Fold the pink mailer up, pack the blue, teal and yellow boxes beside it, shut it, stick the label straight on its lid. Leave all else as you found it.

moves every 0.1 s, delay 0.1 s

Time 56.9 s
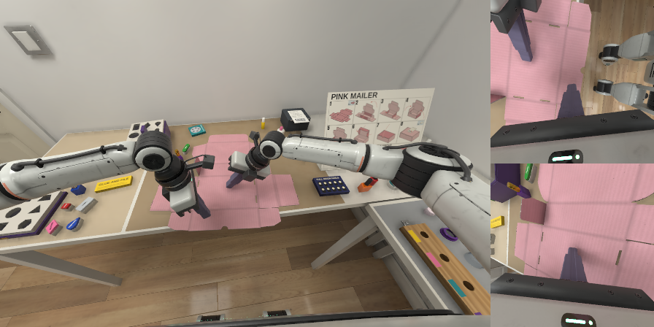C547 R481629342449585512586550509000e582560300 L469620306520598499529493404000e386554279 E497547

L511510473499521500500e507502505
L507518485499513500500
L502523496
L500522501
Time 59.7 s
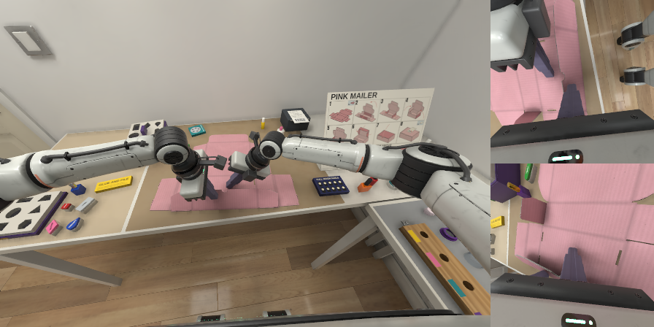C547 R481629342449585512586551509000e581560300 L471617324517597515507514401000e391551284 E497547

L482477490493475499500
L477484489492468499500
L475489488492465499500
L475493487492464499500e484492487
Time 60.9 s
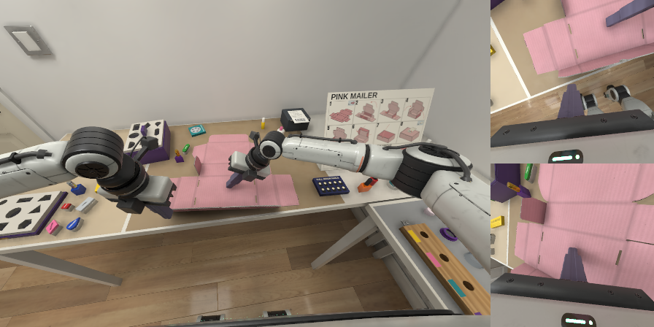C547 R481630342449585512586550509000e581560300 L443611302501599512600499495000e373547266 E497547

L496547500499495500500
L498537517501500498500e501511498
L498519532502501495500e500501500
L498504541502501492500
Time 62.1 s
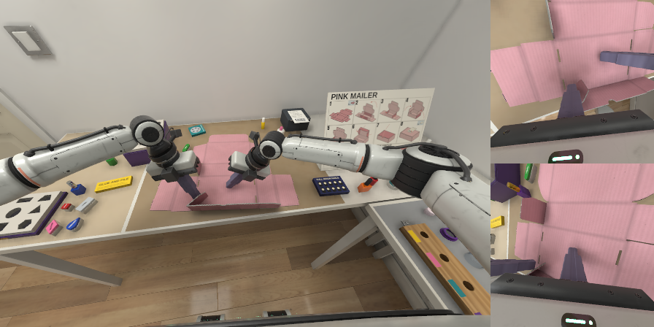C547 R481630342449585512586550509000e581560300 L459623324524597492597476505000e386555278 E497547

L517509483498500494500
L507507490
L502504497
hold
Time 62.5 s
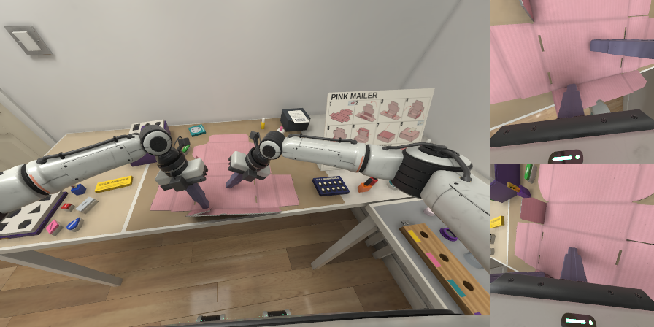C547 R481630342449585512586550509000e582560300 L465625318529595489596471506000e388558279 E497547

L500502501
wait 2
L500499502
L500486504e498490502
L500471506500500499540
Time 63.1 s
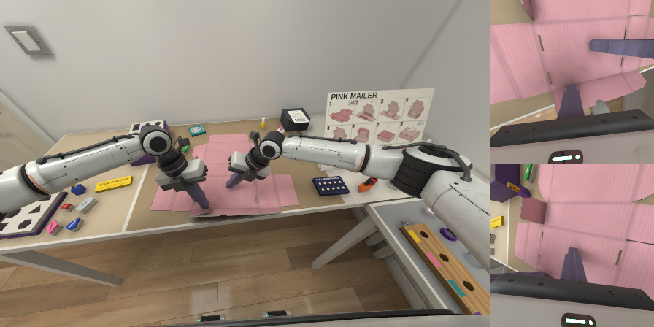C547 R481630342449585512586550509000e581560300 L465625318529595489596471506000e387558279 E497547

L500463506502504499540
L501463505505510498540
L502474502509520496540
L503487498513528494540
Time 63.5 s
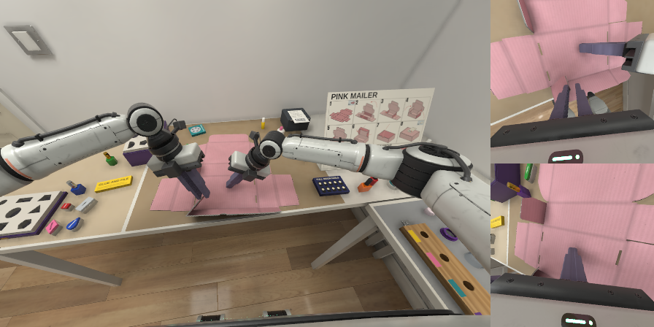C547 R481629342449585512586550509000e581560300 L465610320530595491595469498028e386551280 E497547

L503496495515531493524
L503499495515532493500
L503500495514533494500e493501492
L503501495512533494500e495501494
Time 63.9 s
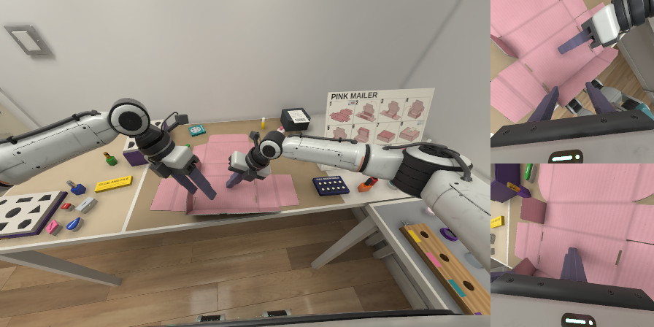C547 R481629342449585512586550509000e582560300 L467606318536593496580467450070e382552276 E497547

L502503494511534495500e497503496
L502505494511534495500
L502506495511534495500
L501509496510533495500
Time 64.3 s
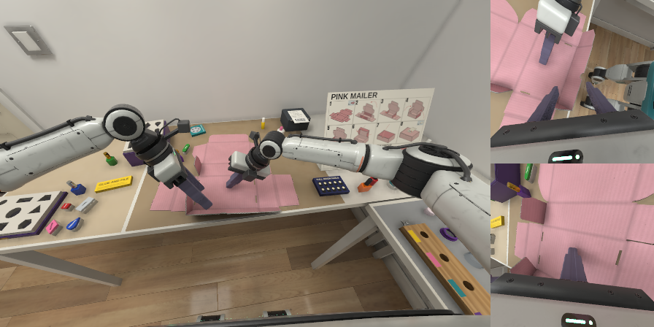C547 R481629342449585512586550509000e581560300 L468606314541591493541475412070e381553274 E497547

L504517497508525496500
L506526499505516498500
L508534502502508499500
L508537507
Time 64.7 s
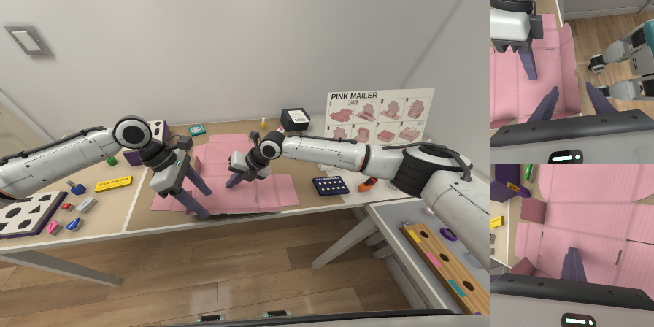C547 R481629342449585512586550509000e582560300 L470613312543590488503485401070e382558274 E497547

L506528518500500500500
L503518527e515505512
L501515526e513502511
R505522497 L499519519
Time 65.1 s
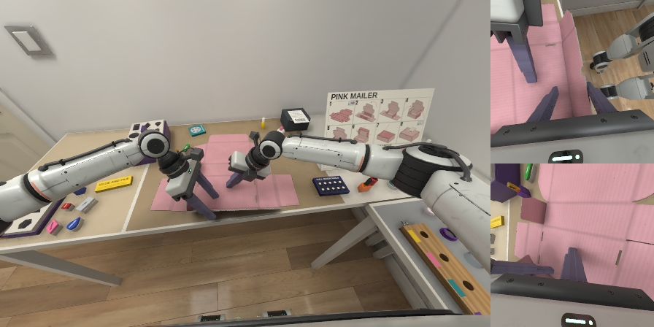C547 R481630343449585513586550509000e581560300 L473624318543589487501485401071e388563278 E497547

R504516497 L497520509
R503509498 L495519502
R502498499 L495520502
R507488500498500497500
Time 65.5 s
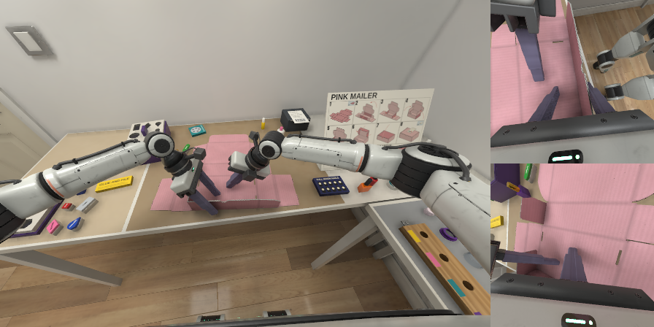C547 R482630343450586513587549509000e581559300 L473628323544589489500487401067e389564278 E497547

R526484505499501493500
R547486511500501487500
R557492514499501485500e518476498
R559495517499501484500e513477499
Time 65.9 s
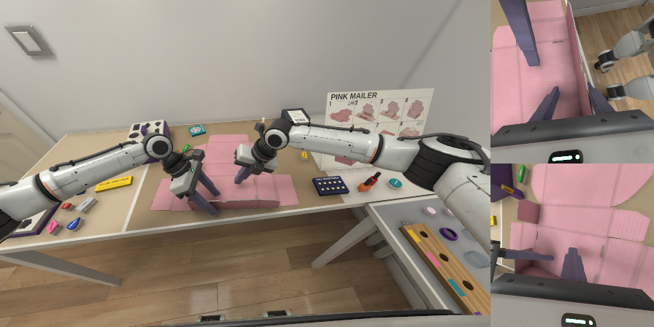C547 R493623344460591513592540507000e586553300 L473628323545589490500489401067e389564278 E497547

R557498525500501481500e502482502
R553501533500501478500e488483507
R548504537500501477500
R541508536501502479500
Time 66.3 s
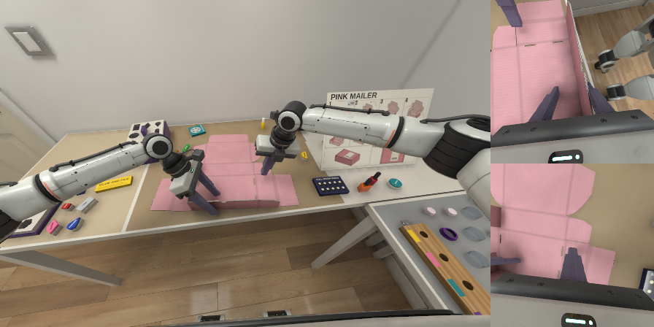C547 R520621355490599514599509506000e585544302 L473628323545589490500489401067e389564278 E497547

R524516525501501487500
R508522513500500495500
R500521505500500498500
R497516502
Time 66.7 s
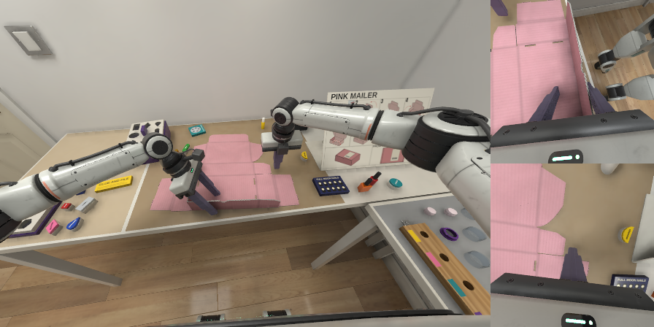C547 R530628363506599514600493504000e578546304 L473628322545589490500489401067e389564278 E497547

R492510502
R489505502
R492503502
R497502502
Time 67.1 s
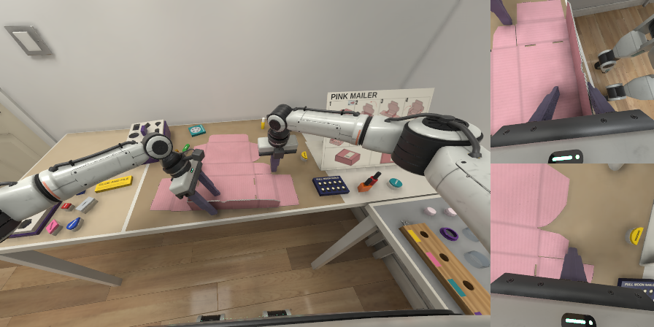C547 R527630363507599515600493504000e576547304 L473628322545589490500489401067e389564278 E497547

hold
hold
R496498502499500503500 L496518501
R495493503499500505500 L496517501
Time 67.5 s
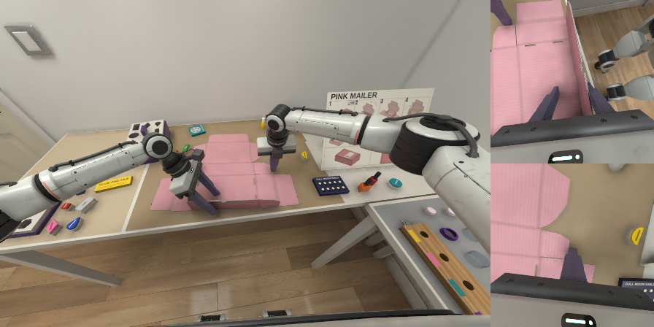C547 R527630363506599514600493504000e576547304 L473628322545589490500489401067e389564278 E497547

R494489503500500508500
R492487503500500510500
R489484502499499511500e514494496 L496517500
R485482502499499511500e512493496
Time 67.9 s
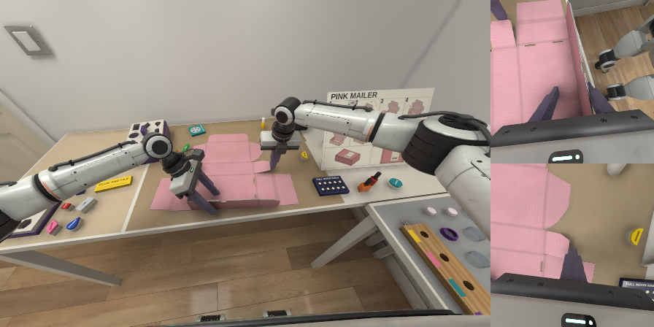C547 R525625364496599514600504504000e580546303 L472628323544589490501489401068e388564277 E497547

R480483501499499510500
R476487501499499508500
R468494501
R461501500
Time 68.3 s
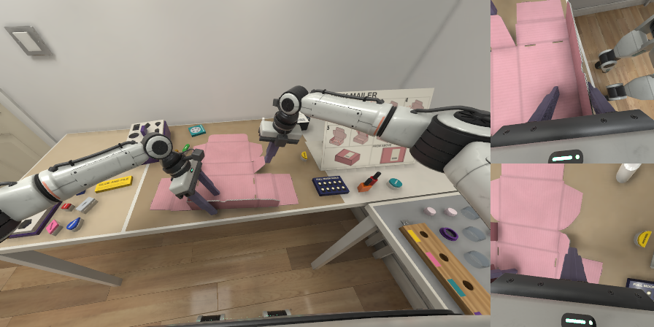C547 R516616364483598513599516505000e581544304 L472628323544589491501489401068e388564278 E497547

R459511500
R464513501
R470520501
R476526501e479510501
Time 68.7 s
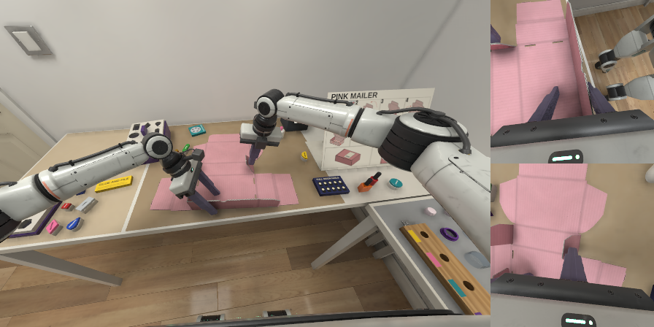C547 R502620363483598513599516505000e571546306 L472628323545589491500489401068e389564277 E497547

R485527501e485509500
R492521502
R499500501
R503480500500497500500
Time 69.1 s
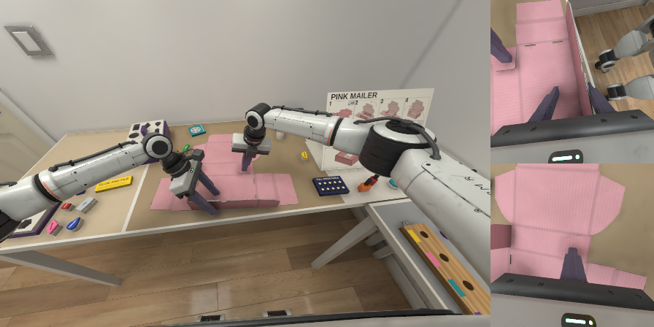C547 R496628363483598513598517505000e563550306 L472628323545589491500489401068e389564277 E497547

R504470499501489498500
R505467496501481496500
R504469494501478495500
R504474495500478495540
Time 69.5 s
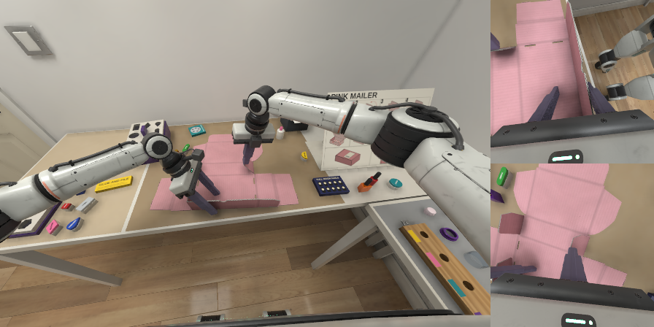C547 R498615361484598512596513525000e567544306 L472628323545589490500489401068e389564277 E497547

R505485499500474495540e497488501
R506496502499470494540e493493500
R507502504499467494540e489498501
R506503504499466494540e486499502
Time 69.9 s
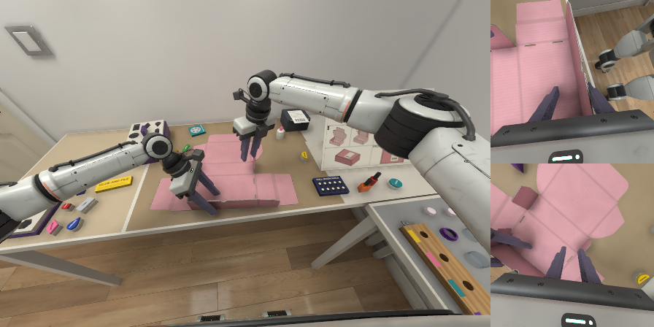C547 R501609359488599506578505562043e566539307 L472628323545589490500489401068e389564277 E497547

R507502504499466494540e487498501
R506502504499466494540e487499500
R506503505500466494530e487497501
R505508503500469494500
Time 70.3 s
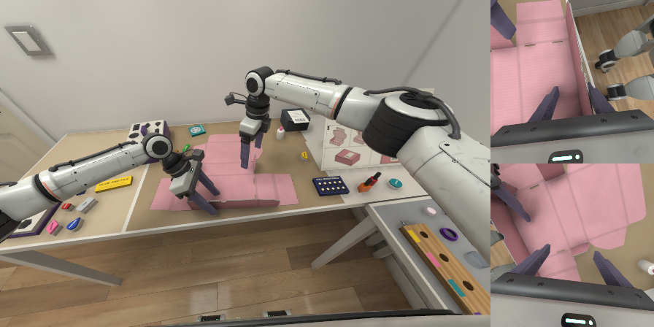C547 R503609360495600501537501593119e560539307 L472629323545589490500489401068e389564277 E497547

R505520502500480496500
R504532500
R503528495499499499500
R501516491
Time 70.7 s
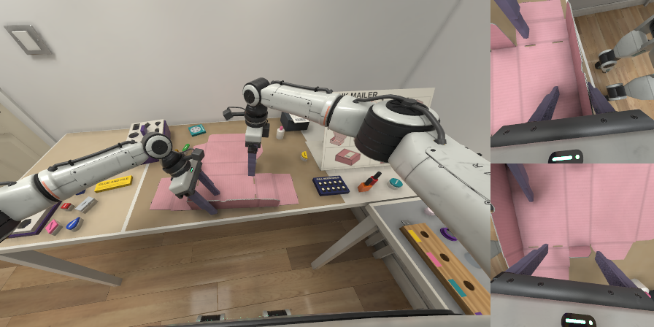C547 R506617360500600500514500599120e558542307 L472628323545589490500489401068e388564277 E497547

R500504488500500500500
R500497486
R499494481
R499493477
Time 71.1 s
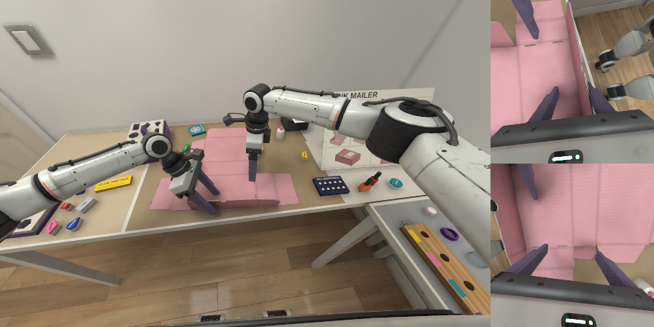C547 R506616354500600503514497599122e565541307 L472628323545589490500489401068e388564277 E497547

R500493472494500500500
R501495469491500500500
R501500467488500499500e507499498
R501504466487500499500e504500499
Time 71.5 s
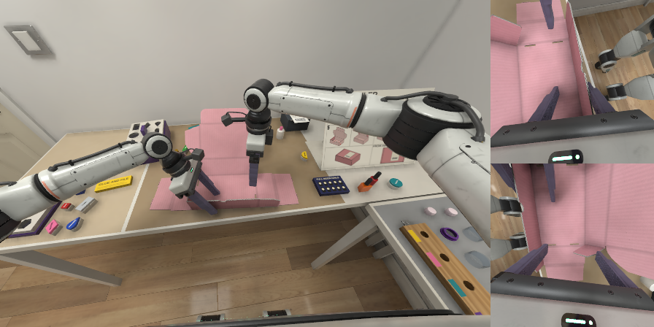C547 R506611343500600498513502599121e570539306 L472628323545589490500489401068e389564278 E497547

R501510467488500499500
R502514472
R501517482500500500500
R501518493509500501484
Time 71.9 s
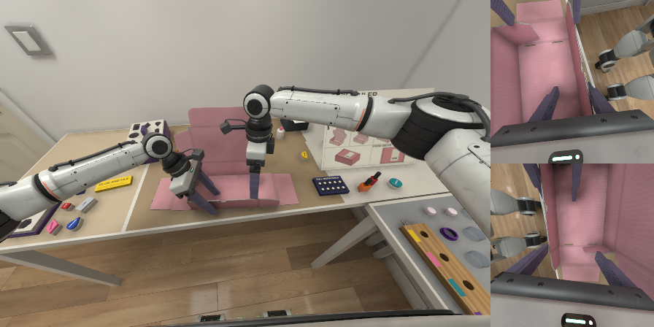C547 R506612333501600492513507599119e573540306 L472628323545589491500489401068e389564278 E497547

R501519499514500501500
R500518502514500501500
R500515502508500500500
R500512502501500500500
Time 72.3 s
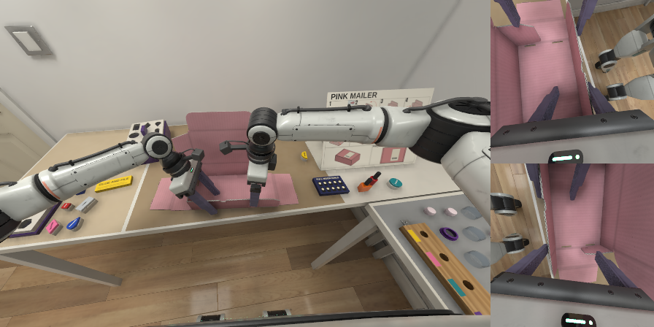C547 R506617332500599517513483598105e579540304 L472628323545589491500489401068e389564278 E497547

hold
hold
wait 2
L498506502
L497494504496500502500
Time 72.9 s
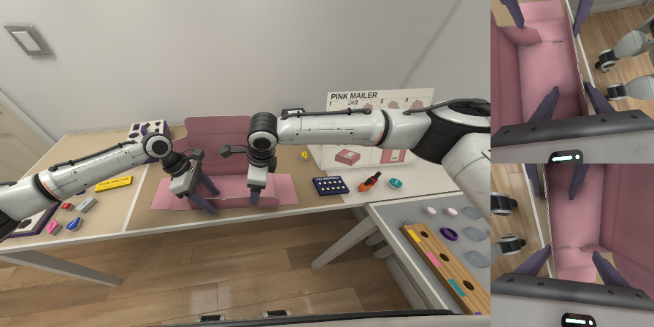C547 R506617332499598518513482598104e579540304 L472628323544589490500488401069e389564278 E497547

L492474505
L488456502498499501486e491477501
L484455500499494502500
L483464502499486503500
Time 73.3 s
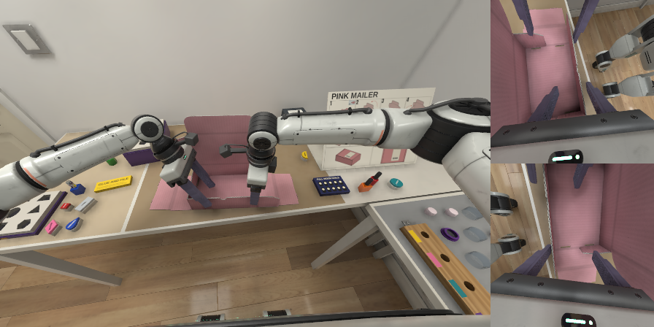C547 R506617331500598518513482598104e579540304 L468615323543590489502487401070e388559278 E497547

L485479504500476505500
L488490506500469507500
L489496507500466507500
L488497507501464508500
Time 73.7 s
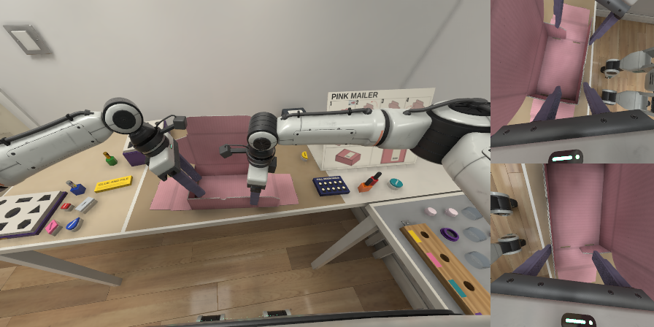C547 R506618332500598518513482598104e579540304 L462606325536593505541489409056e381552274 E497547

L488498506501464508500
L488500505501464507500
L489502506502464504500e502497503
L489504506504464501500e502498502
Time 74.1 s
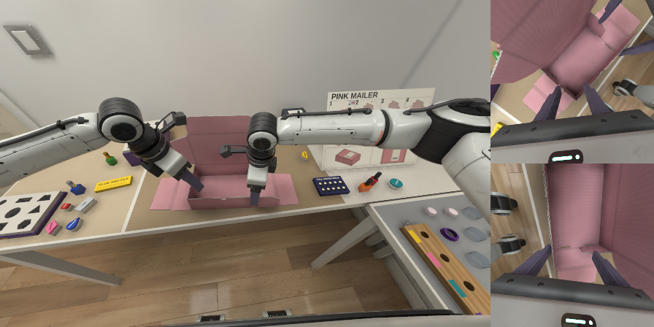C547 R506618331500598518513482598104e579540304 L456605328516596524587498450056e381550274 E497547

L490506506506464500500
L491510506506466499500
L493519508505474499500
L495528511503483500500
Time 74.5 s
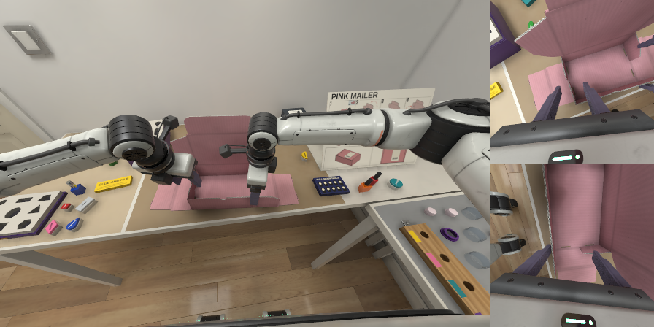C547 R506618331500598518513482598104e579540304 L453609330503593536600500493056e382551275 E497547

L497535514501492500500
R501507500497500500496 L499538516
L499535514500500500500
L500529511
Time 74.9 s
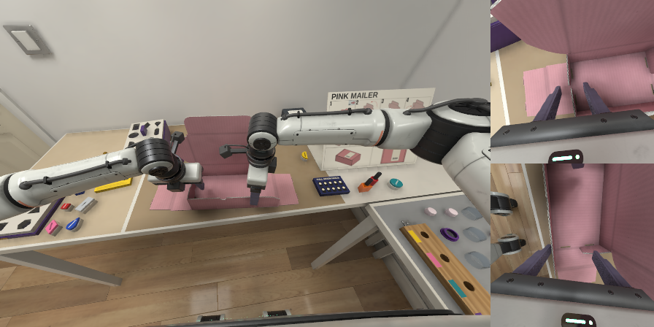C547 R506618331500598518513482598104e579540303 L451624336499593538600500504056e385558276 E497547

L500523507e503506500
R501508501 L499519503500500500460
L500515502500500500460
L499515502499500500460
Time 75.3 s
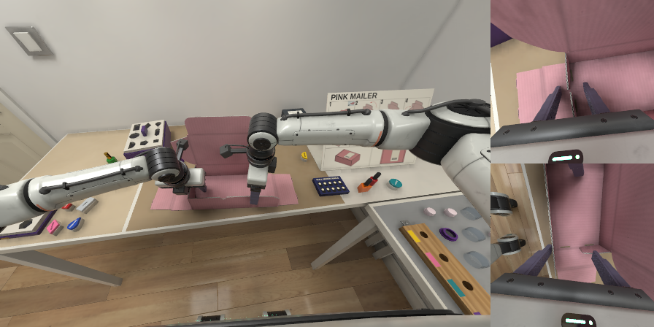C547 R506618333499598518514482597102e579541304 L451630338499592539600500504056e387561277 E497547

L499515502499500500500
hold
L497515501499500500468
hold
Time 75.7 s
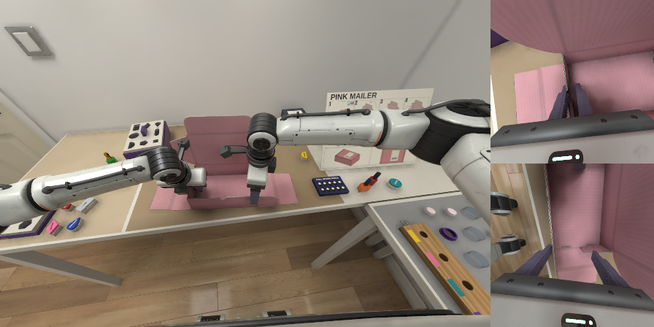C547 R506618332499598518513483598100e579541304 L452630339499592539600500504019e387562277 E497547

L495515500
hold
hold
hold
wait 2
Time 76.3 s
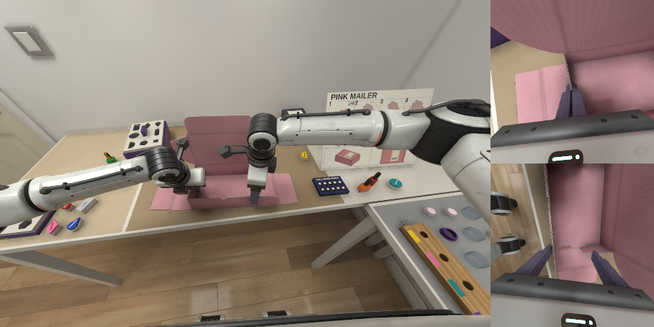C547 R506618332499598518513482598100e579541304 L452630339499592539600499503003e387561277 E497547

hold
R500502502500500500500
hold
hold
hold
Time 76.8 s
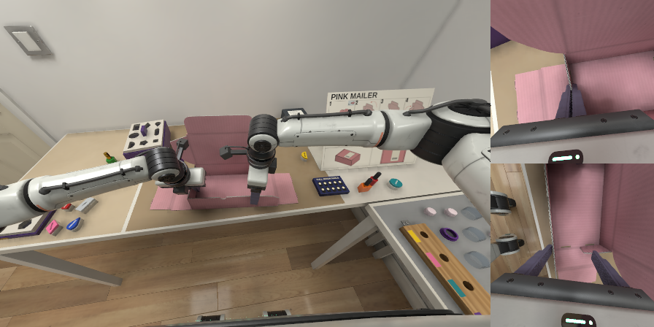C547 R506618332499598519513481597100e579540304 L452629339499592539600499503003e387561277 E497547

R500501502500500500500
hold
hold
hold
R499502501500500500516
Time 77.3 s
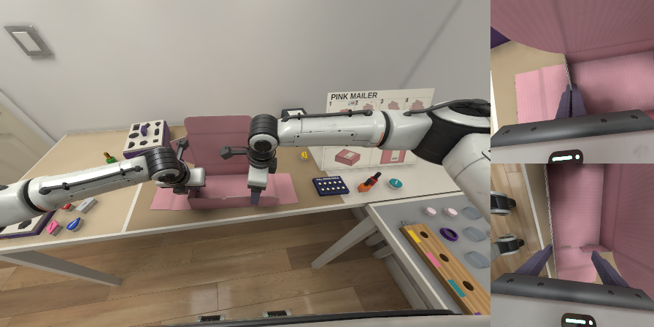C547 R507618332499598519513481597100e580540304 L452629339499592539600499503003e387561277 E497547

R499499501499500500500 L498514499
R500487500496501500500
R502475499496503500460
R506478494498514502460
R510487489499527503460
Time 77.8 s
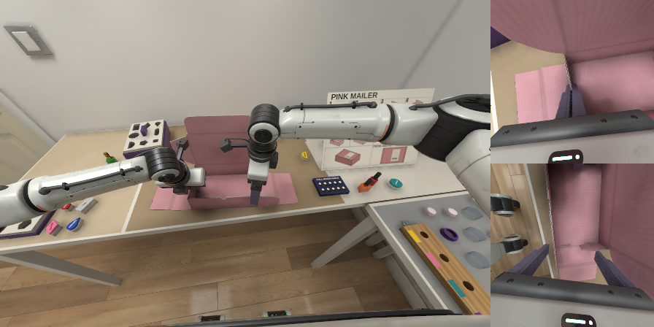C547 R507612331499599516515484598116e580538304 L452629338499592539600499503003e387561277 E497547

R513495486498535504460
R513500485498537505500e513499495
R514503484498538505500
R514502483498538505500
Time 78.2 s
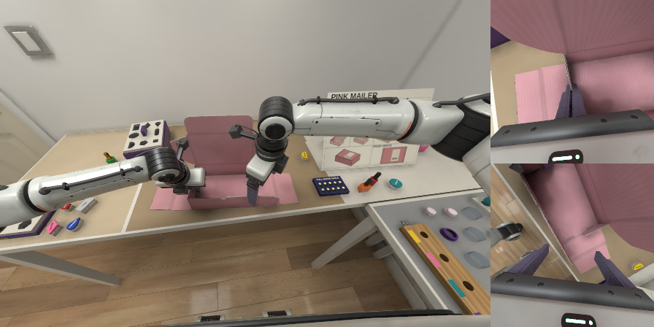C547 R513609324500599515565489575116e587537301 L452630339499592539600499503003e387561277 E497547

R514502483497538505460
R513504484497537505460
R512508486498535504460
R510515488498531504460e510507494
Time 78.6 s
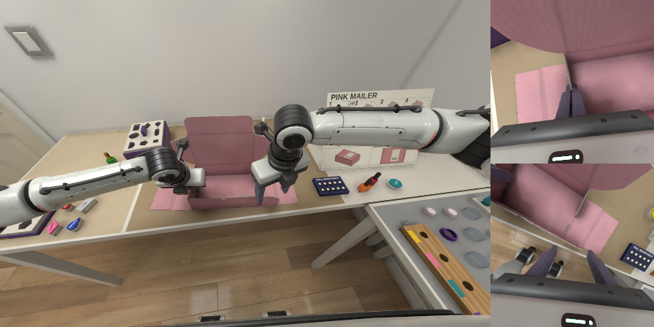C547 R518609317500599512594496534076e593539298 L452630339499592539600499503003e387561277 E497547

R506532493498519502460e506514496
R503545500499506501500e503520497
R501538515502500505460
R499521530503499509460
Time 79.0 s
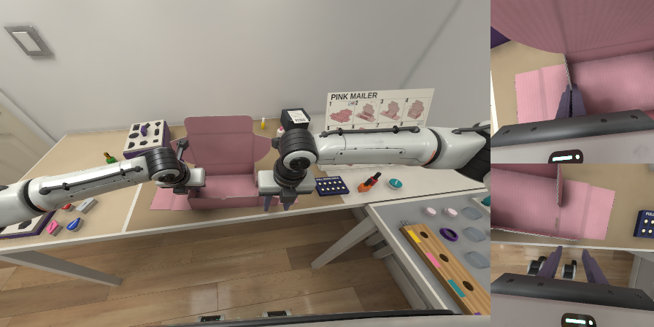C547 R521624314499599511600501505036e597547296 L452629339499592539600499503003e387561277 E497547

R492507537498499513500
R483500538493499516500
R473497533489499512500
R464497521488499506500 L498514499
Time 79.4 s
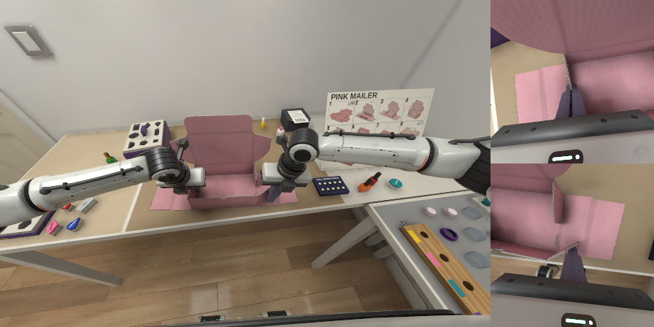C547 R518627327481598507598519506000e599550294 L452629339499592539600499504003e387561277 E497547

R458499505488498502500
R460502492489499499500
R469504484492499501500e476502508
R479504482495500504500e494504501
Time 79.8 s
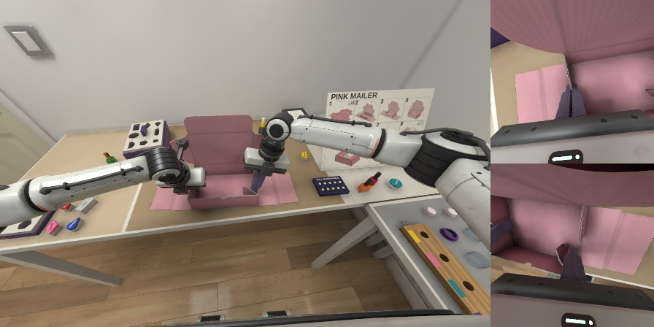C547 R502626330477597488597524504000e582553301 L452629339499592539600500504003e387561277 E497547

R490503488
R497500496
R499485501
R500468505
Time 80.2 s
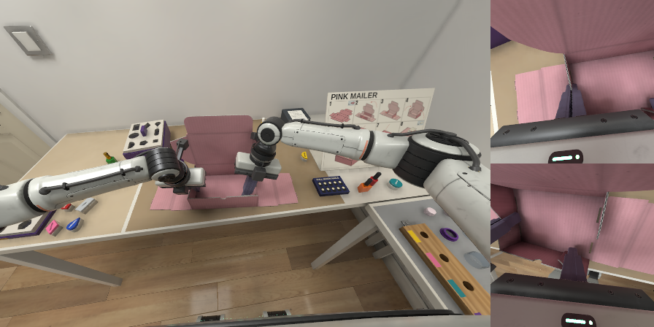C547 R496626325474595484596527503000e580554302 L452629339499592539600499503003e387561276 E497547

R505455510501500499500
R513453513502500497500
R534471517506500493500e516476497
R553494520510500489500e526480492
